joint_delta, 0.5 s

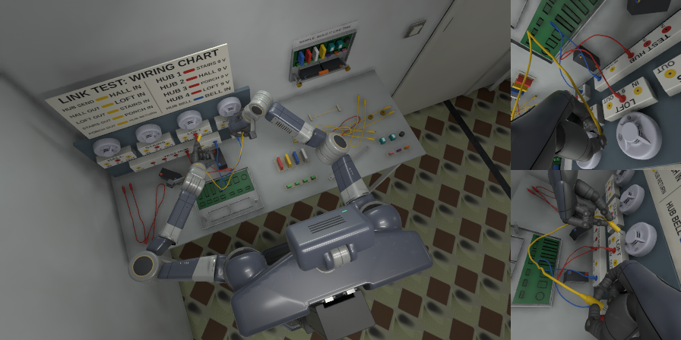R joints -3 86 -56 45 72 -86 -22, 595 66 318, -8 -16 -98, 41 89 -18, 0, tips 18 35 106, 19 55 109, 7 45 63, -10 42 56, -22 41 51. L joints 66 92 -96 103 66 -32 -130, 614 247 325, 99 -17 0, 5 26 96, 0, tips 16 -37 124, 17 -54 126, 6 -45 63, -10 -42 57, -22 -41 52. Torso joints 691. Base. Camera 11 177 1474, 35 -9 -93, -32 -95 -3

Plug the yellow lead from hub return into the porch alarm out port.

R505479496512492513500499t501513493i503487492m500500500r499500501l500500500 L506478498493508506515500t501493498i501508497m500501501r500500500l501501501 B500500500
